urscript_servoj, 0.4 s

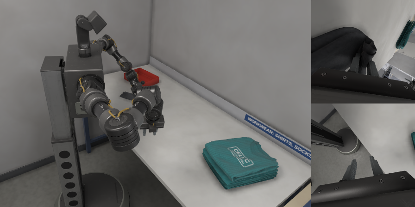R joints 129 76 -114 142 -72 23 73, 329 -340 271, 1 34 -94, 100 -5 0, 39. L joints 67 74 -114 104 -11 18 -42, 425 354 33, 29 -69 -66, 25 -61 75, 21. Torso joints 794. Base. Camera 99 -1268 1046, 22 82 -53, 97 -23 6
servoj([2.2477, 1.3349, -1.9936, 2.4806, -1.2548, 0.4050, 1.2721]) # right
rq_move(164) # right
servoj([1.1734, 1.2888, -1.9907, 1.8136, -0.1862, 0.3071, -0.7349]) # left
rq_move(207) # left
set_torso([0.794])
set_base([0.000, 0.000, 0.0000])

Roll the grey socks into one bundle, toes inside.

servoj([1.0760, 1.2948, -1.9809, 1.7501, -0.0164, 0.4329, -0.7301]) # left
set_base([0.000, 0.000, 0.0001])
